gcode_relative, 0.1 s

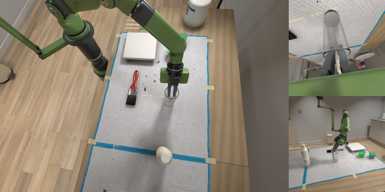R 582 169 878, 40 -34 -85, 65 76 0, 13. Camera 692 -13 1466, -30 13 -94, 60 80 -8

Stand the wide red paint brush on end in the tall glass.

G91 G1 X-0.3 Y0.7 Z1.5
